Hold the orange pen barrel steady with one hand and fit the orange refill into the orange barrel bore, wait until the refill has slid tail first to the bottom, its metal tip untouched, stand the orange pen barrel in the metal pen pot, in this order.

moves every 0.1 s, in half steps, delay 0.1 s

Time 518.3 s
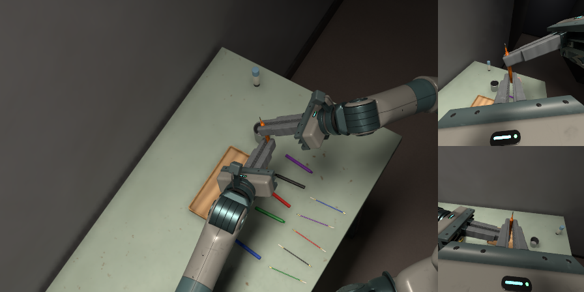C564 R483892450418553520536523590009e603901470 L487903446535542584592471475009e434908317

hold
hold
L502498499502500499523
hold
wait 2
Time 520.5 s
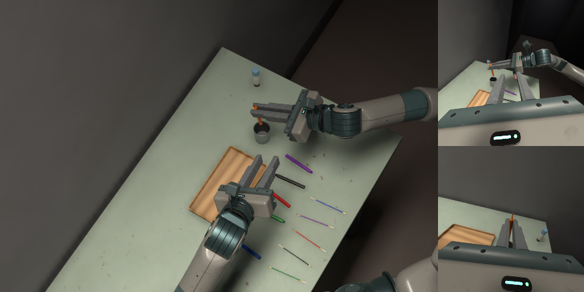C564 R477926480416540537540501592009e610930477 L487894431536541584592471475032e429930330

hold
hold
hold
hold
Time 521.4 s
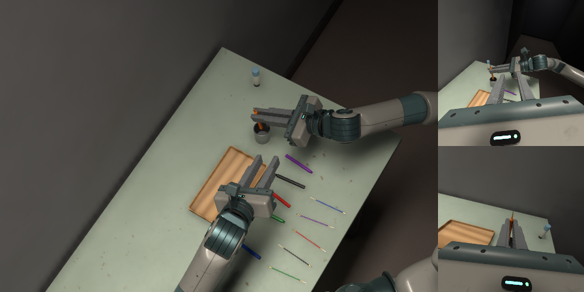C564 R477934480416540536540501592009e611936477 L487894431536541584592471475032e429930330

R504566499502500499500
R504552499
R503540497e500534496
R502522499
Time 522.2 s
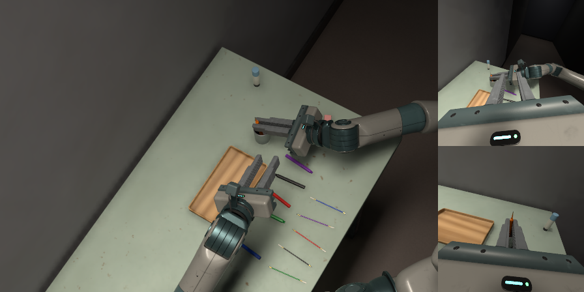C564 R478946480416540537540500592009e612944477 L487894431536541584592471475032e429930330

R504498499500500500540
R502496499500500500540
R502496499500500500530
hold
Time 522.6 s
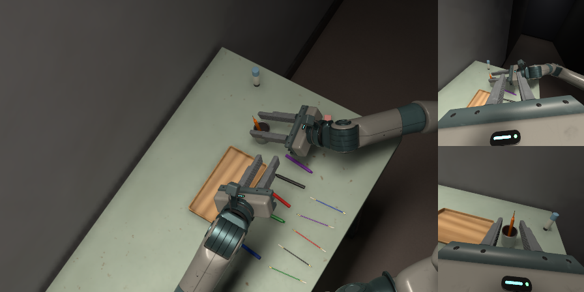C564 R478946480416540537540500592050e612944477 L487894431536541584592471475032e429930330

R512496493
R531496486
R553490477
R572478470
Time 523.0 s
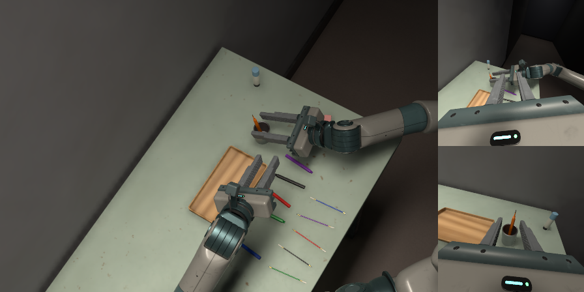C564 R481946478416540537540500592050e615944477 L486894431536541584592471475032e429930330

R578462468
R573446467
R558436473
R540432482e514458509
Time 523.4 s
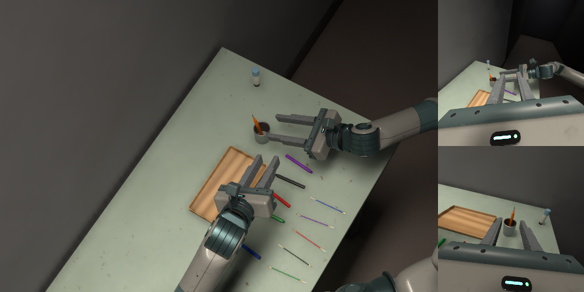C564 R492939474416540537540500592050e622940480 L487894431536541584592471475032e429930330

R524434489e504460505 Le501500504
R514442492
R507456497
R506472498
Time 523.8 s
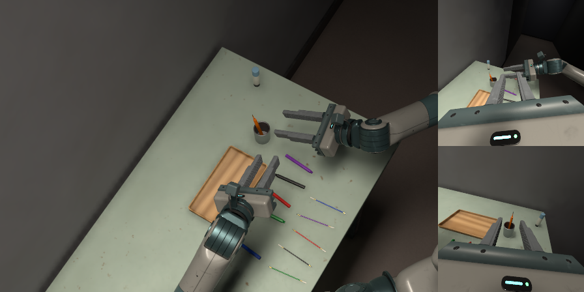C564 R495930472416540537540500592050e623934481 L487894431536541584592471475032e429930330

hold
hold
hold
hold
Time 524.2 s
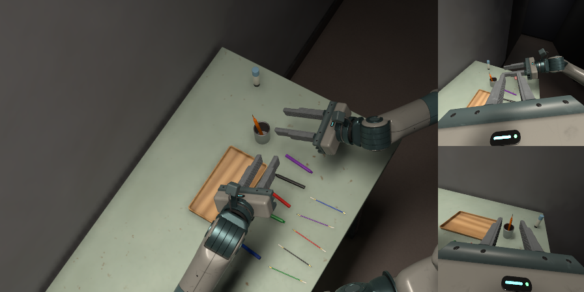C564 R495929472416540537540500592050e623933481 L487894431536541584592471475032e429930330

hold
hold
hold
hold
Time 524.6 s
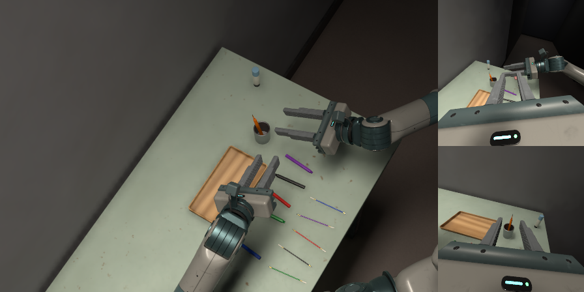C564 R495929472416540537540500592050e623933481 L487894431536541584592471475032e429930330

hold
hold
hold
hold
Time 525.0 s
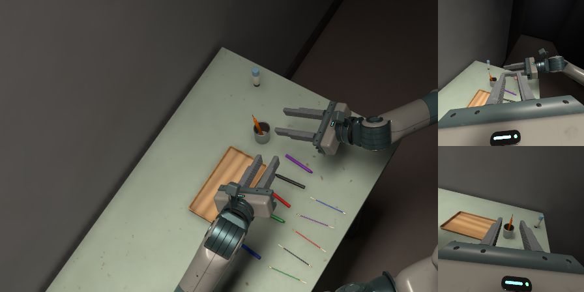C564 R495929472416540537540500592050e623933481 L487894431536541584592471475032e429930330

hold
hold
hold
hold
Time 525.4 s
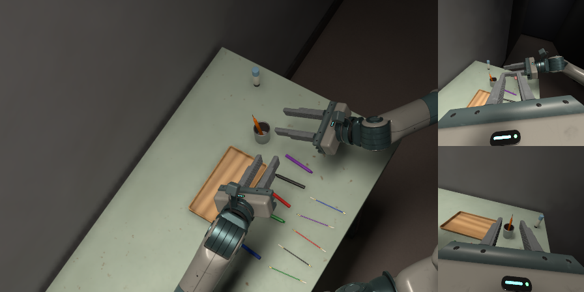C564 R495929472416540537540500592050e623933481 L487894431536541584592471475032e429930330

hold
hold
hold
hold
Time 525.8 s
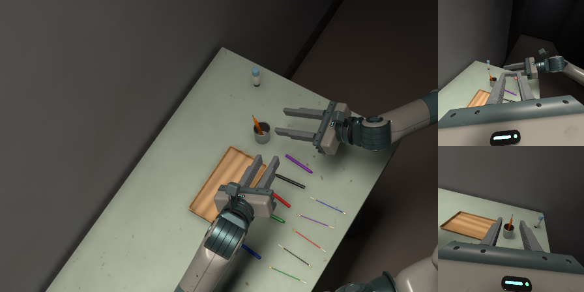C564 R495929472416540537540500592050e623933481 L487894431536541584592471475032e429930330

done
